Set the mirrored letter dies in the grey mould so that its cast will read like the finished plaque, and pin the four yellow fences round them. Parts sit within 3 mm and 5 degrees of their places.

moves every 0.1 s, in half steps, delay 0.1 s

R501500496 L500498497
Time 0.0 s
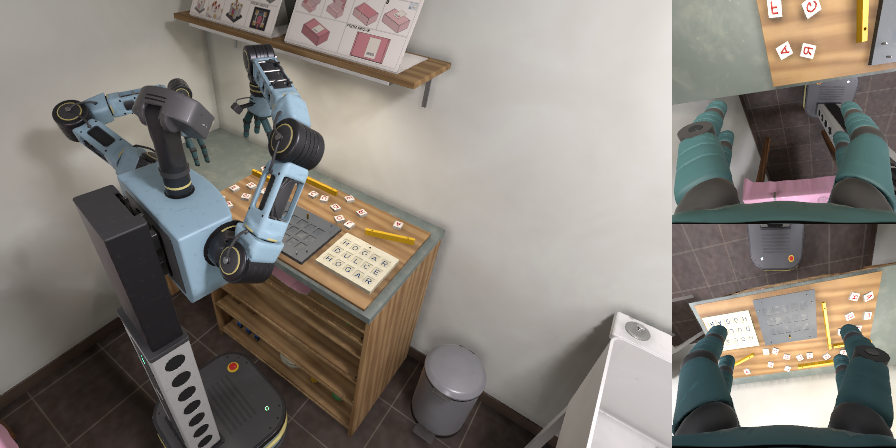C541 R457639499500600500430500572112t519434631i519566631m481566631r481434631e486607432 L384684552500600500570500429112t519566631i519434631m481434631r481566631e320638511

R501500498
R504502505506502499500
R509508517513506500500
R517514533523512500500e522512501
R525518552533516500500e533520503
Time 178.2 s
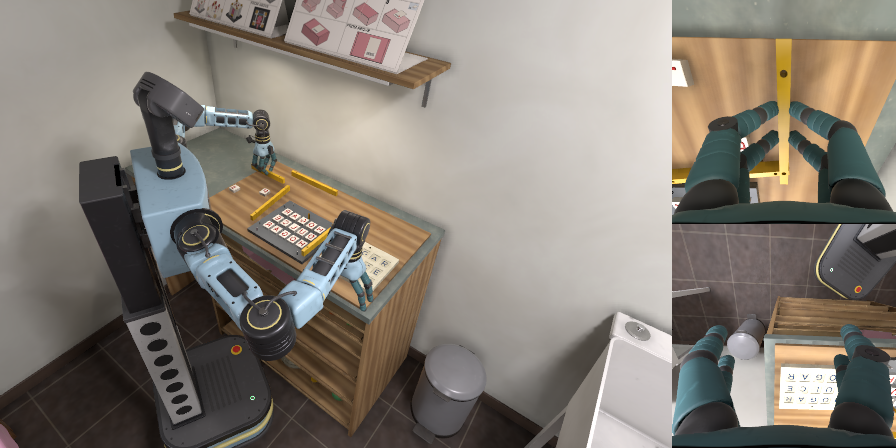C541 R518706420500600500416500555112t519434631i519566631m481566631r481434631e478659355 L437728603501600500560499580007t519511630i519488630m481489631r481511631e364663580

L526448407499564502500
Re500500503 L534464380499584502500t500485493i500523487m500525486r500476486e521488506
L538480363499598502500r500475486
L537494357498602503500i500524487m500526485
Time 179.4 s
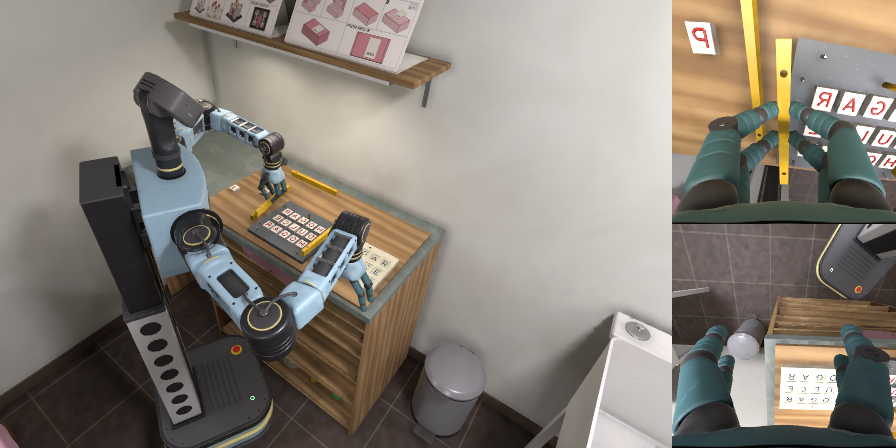C541 R518706419500600500416500555112t519434631i519566631m481566631r481434631e478660355 L454725545497600502585503448006t519511630i519489630m481489631r481511631e388662582

hold
L498510496
hold
hold
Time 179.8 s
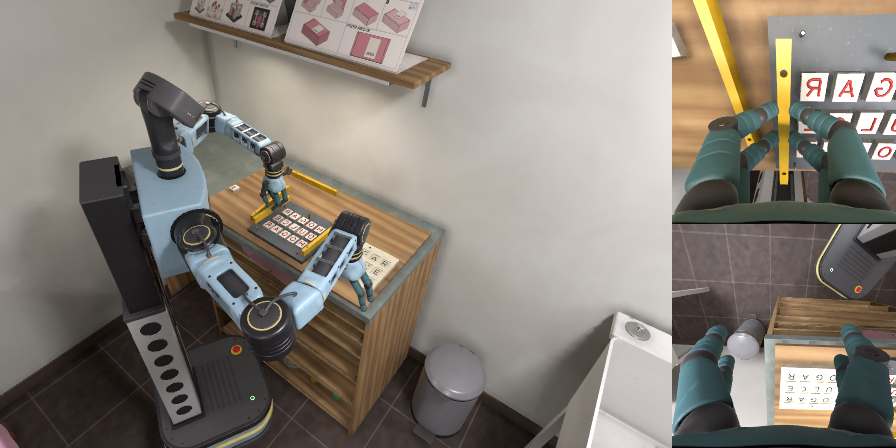C541 R518706419500600500416500555112t519434631i519566631m481566631r481434631e478660355 L455729541498600502579503439006t519511630i519489630m481489631r481511631e392663581

hold
L499498502499498502500
L498498503
L498502503
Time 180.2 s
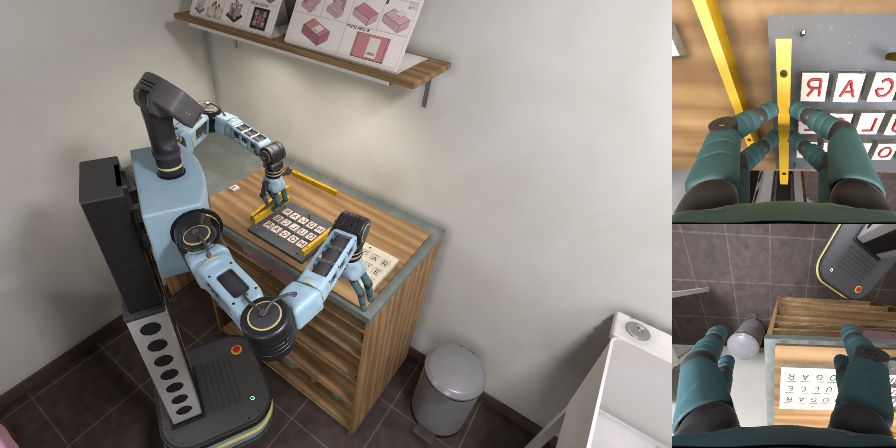C541 R518706419500600500416500555112t519434631i519566631m481566631r481434631e478660355 L455729541497600501579503439006t519511630i519489630m481489631r481511631e392663581

L497508500
L497512500
L498514499
L498514499
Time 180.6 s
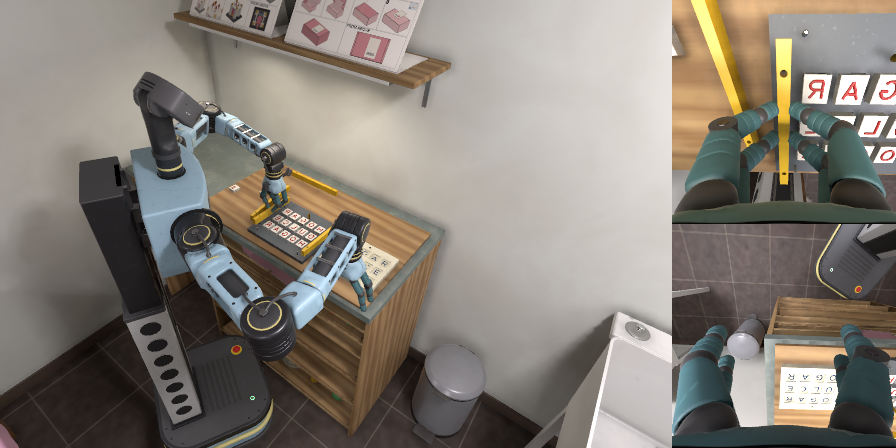C541 R518706419500600500416500555112t519434631i519566631m481566631r481434631e478660355 L455731542497600501579503439006t519511630i519489630m481489631r481511631e392663581

L498514499
L497514500
L497512500
hold
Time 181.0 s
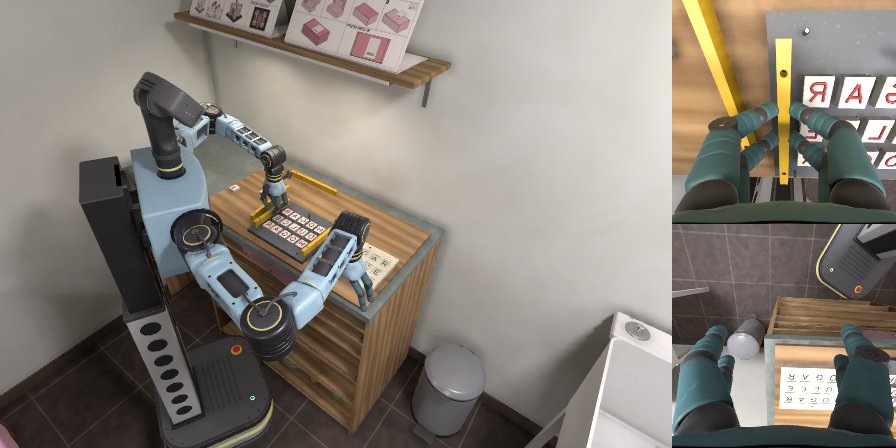C541 R518706419500600500416500555112t519434631i519566631m481566631r481434631e478660355 L455733542497600501579503439006t519511630i519489630m481489631r481511631e392664581

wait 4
L497500500
hold
hold
Lt500493497i500513494m500514493r500487494
L499500502t500499500i500499500m500501500r500501500
Lt500502500i500498500m500498500r500502500
Lt500504500i500496500m500496500r500504500
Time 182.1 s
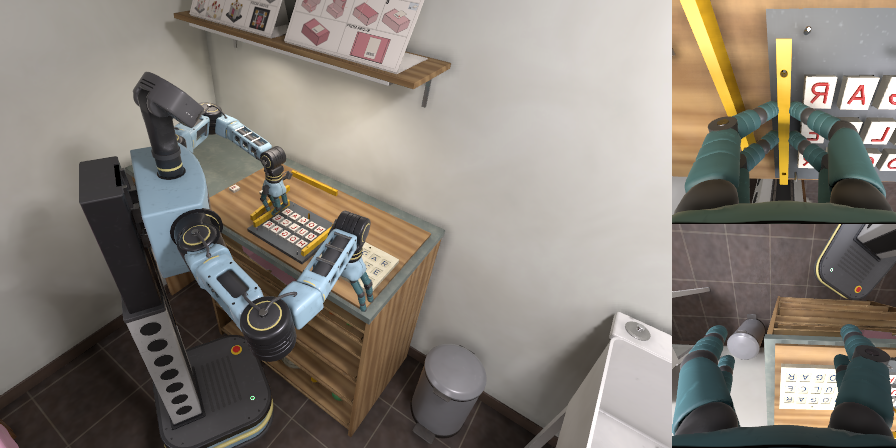C541 R518706419500600500416500555112t519434631i519566631m481566631r481434631e478660355 L455734542497600501579503439008t519512630i519487630m481488631r481512631e392665581

hold
hold
Lt500502500m500497500r500502500
Li500499500r500502500
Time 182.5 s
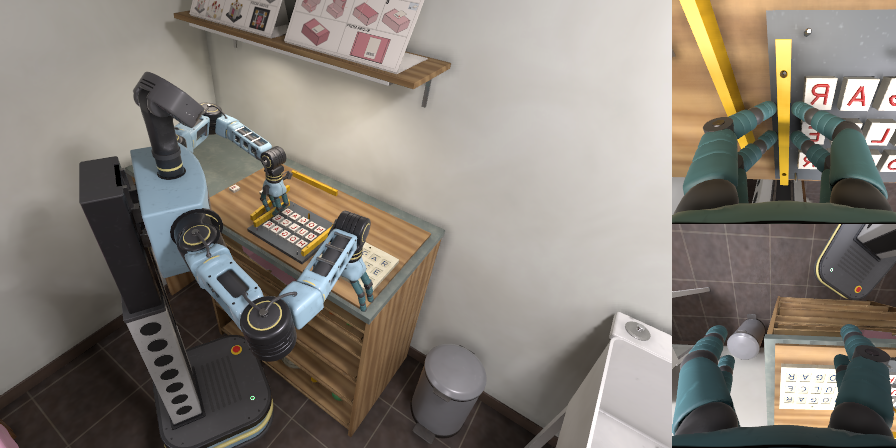C541 R518706419500600500416500555112t519434631i519566631m481566631r481434631e478660355 L455734542497600501579503439016t519516630i519484630m481484631r481516631e392665581

Lt500502501i500498501
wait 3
L497486500
L497472500
L496456502
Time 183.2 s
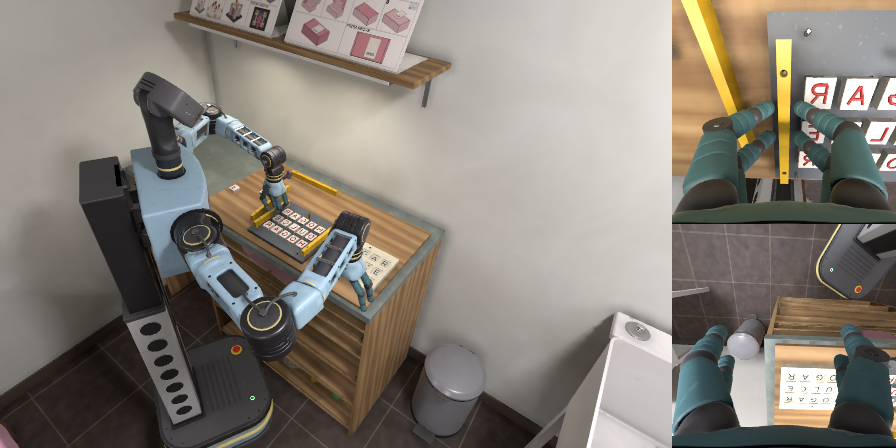C541 R518706419500600500416500555112t519434631i519566631m481566631r481434631e478660355 L455732542497600501579503439019t519518631i519482631m481483631r481517631e392664581

L495450509500498500500
L496458532498496499500
L495472559498490499500
L492490592498486496500
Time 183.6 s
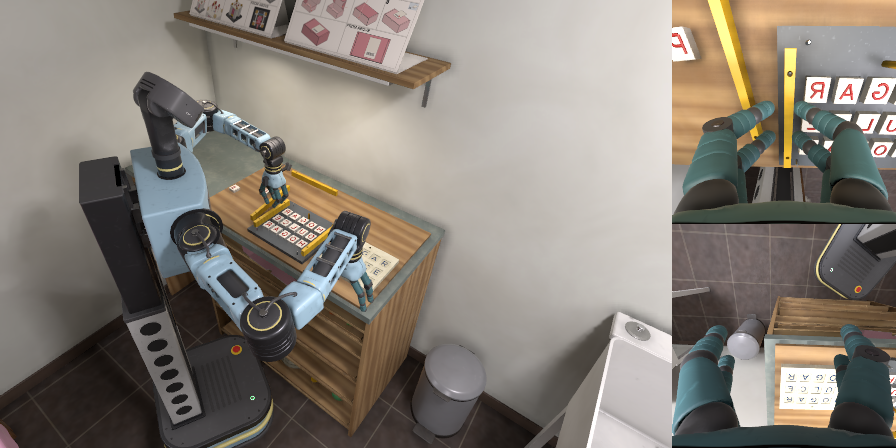C541 R518706419500600500416500555112t519434631i519566631m481566631r481434631e478660355 L454725545498600501580502440019t519518631i519482631m481483631r481517631e390662581

L490502611500482497500
L488510610500484497500
L489512593500486497500
L492512562
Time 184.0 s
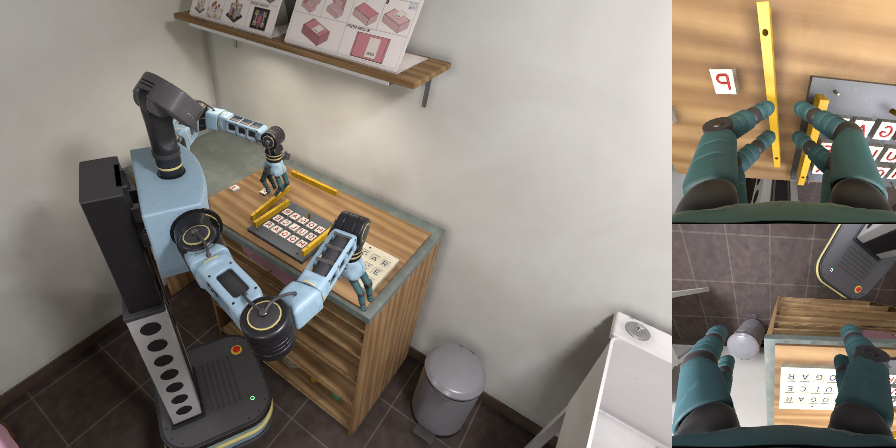C541 R518706420500600500416500555112t519434631i519566631m481566631r481434631e478660355 L453726563499600499586500448019t519518631i519482631m481483631r481517631e380663582

L494510534501494498500
L499504512
hold
hold
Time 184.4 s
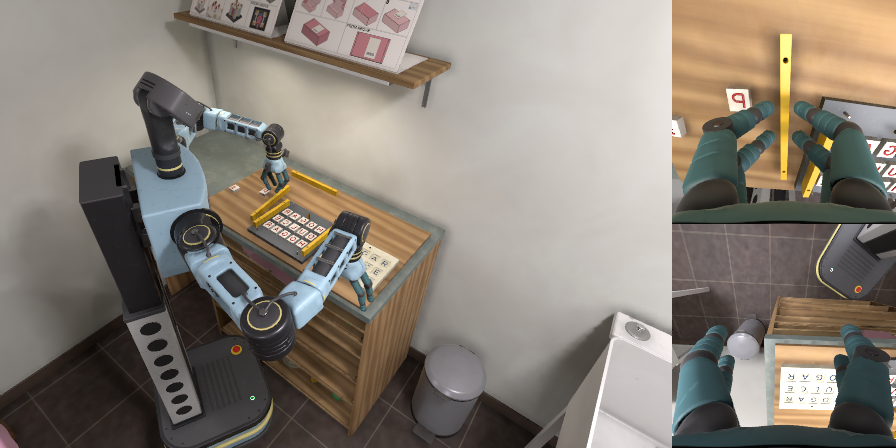C541 R518706419500600500416500555112t519434631i519566631m481566631r481434631e478660355 L453727569500600499587500452019t519517631i519482631m481483631r481517631e377663582

hold
L498516499t500502500i500498500m500498500r500502500
L498532499503502500500
L498544499
L500546497
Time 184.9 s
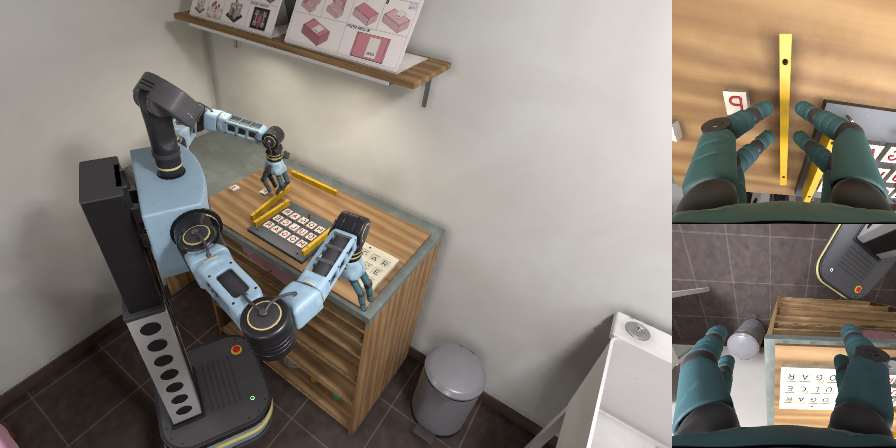C541 R518706419500600500416500555112t519434631i519566631m481566631r481434631e478660355 L453732569500600500587500451022t519519631i519481631m481481631r481519631e378664582

L500536497
L498526499
hold
hold
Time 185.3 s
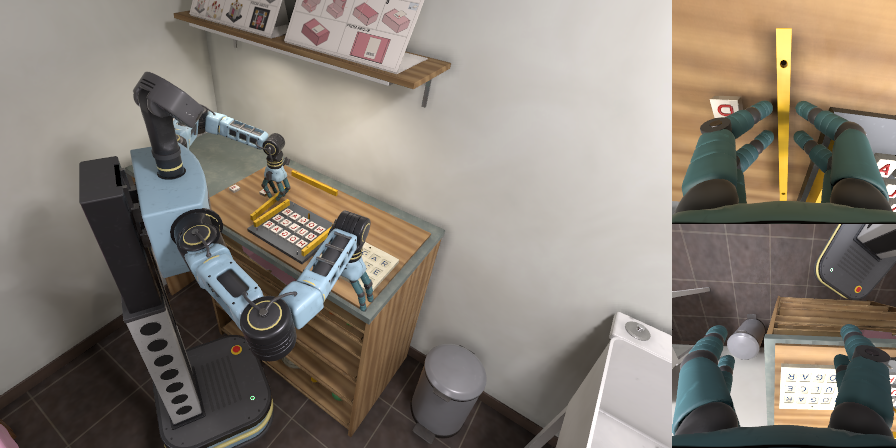C541 R518706419500600500416500555112t519434631i519566631m481566631r481434631e478660355 L453737569500600501587500451023t519519631i519481631m481481631r481519631e379665582

hold
L498500499
hold
Lt500495500i500505500m500505500r500496500
hold
Lt500495500i500505500m500505500r500496500
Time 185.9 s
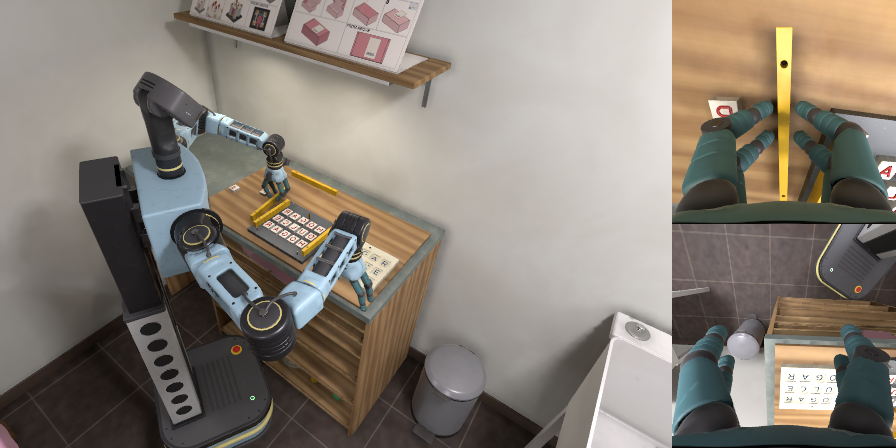C541 R518706419500600500416500555112t519434631i519566631m481566631r481434631e478660355 L453737569500600501587500451019t519517631i519482631m481482631r481518631e379666582

Lt500495500i500506500m500505500r500496500
Lt500495500i500505500m500505500r500496500
Lr500496500
Lt500496498i500506497m500506497r500495498
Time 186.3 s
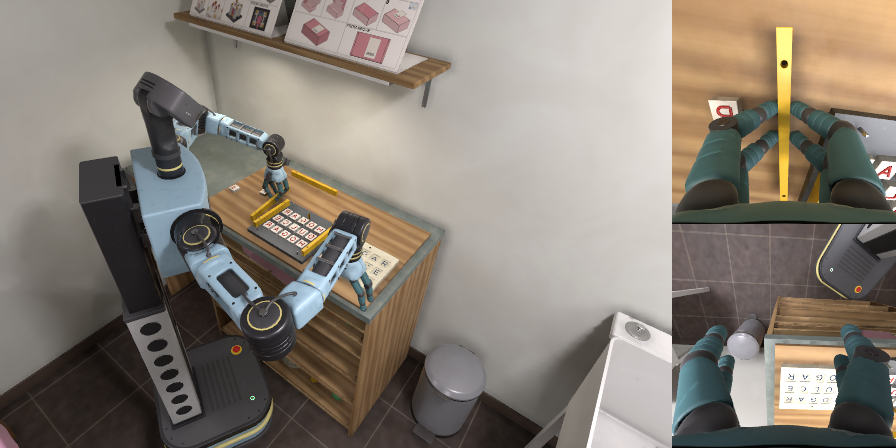C541 R518706419500600500416500555112t519434631i519566631m481566631r481434631e478660355 L453737569500600501587500451009t519512632i519487632m481487631r481514631e379666582

Lt500489495i500518492m500517492r500485493
L497496500t500484491i500525486m500524487r500478488
L498480499t500486493i500522489m500520490r500480490e499488502
L498460499i500521489r500481491
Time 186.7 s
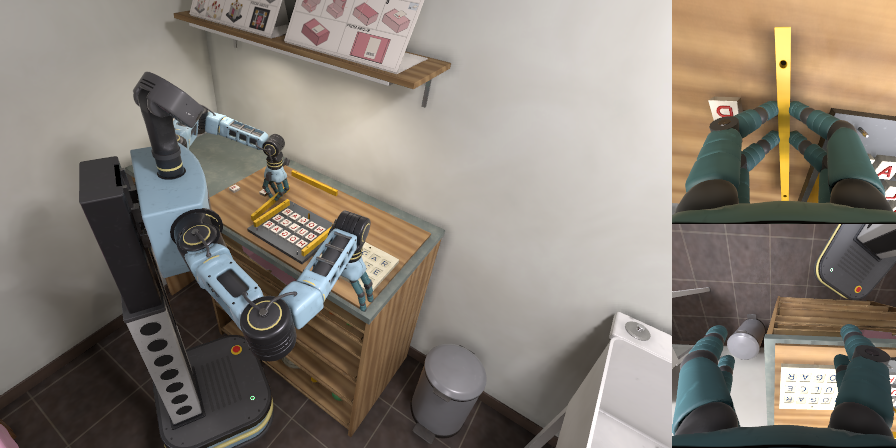C541 R518706420500600500416500555112t519434631i519566631m481566631r481434631e478660355 L453736569500600501587500451006t519511630i519489631m481489631r481512630e379665582

L500436497500498500500t500486494i500523488m500521489r500480490
L504420495500494500500t500485493i500524487m500523488r500478489
L514420485500478500500
L530430475499458502500
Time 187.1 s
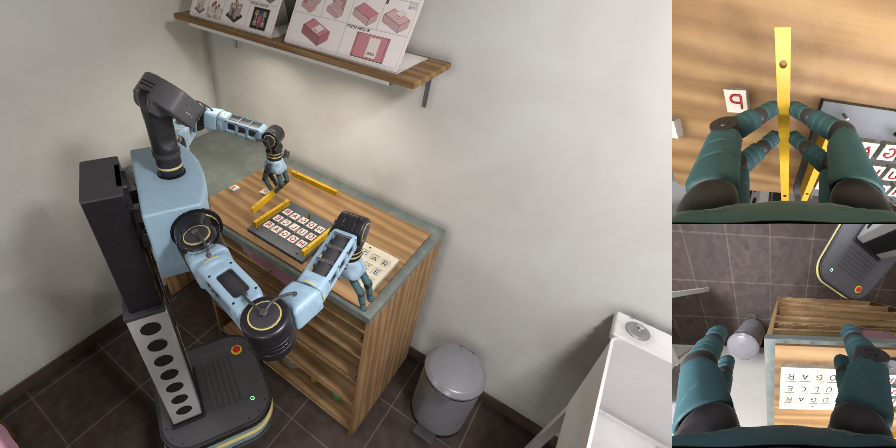C541 R518706419500600500416500555112t519434631i519566631m481566631r481434631e478660355 L453726569500600501588500453006t519511630i519489631m481489631r481512630e378663582

L552450459499430502500
L570468445499408502500
L582486437498394503500e603488488
L586500435498386503500e602490483
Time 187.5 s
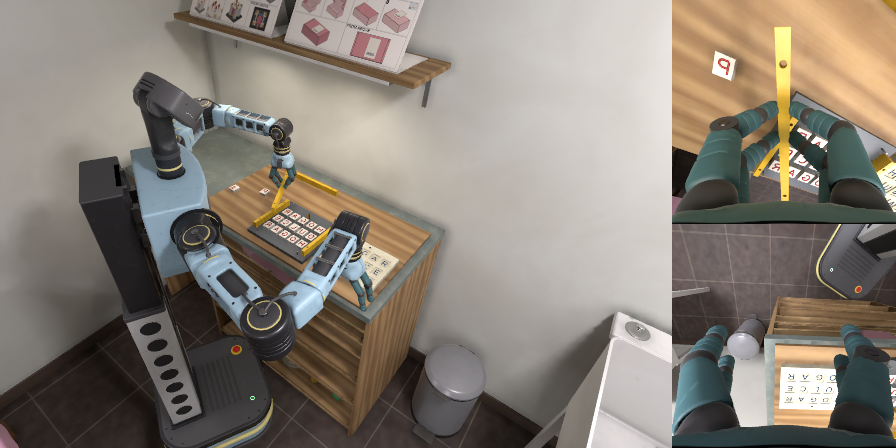C541 R518706420500600500416500555112t519434631i519566631m481566631r481434631e478660355 L463718561499600500600501494006t519511630i519489631m481489631r481512630e387660582

L585514439499384502500
L580524445499386502500
L568532454498402499500
L552536465498424499500
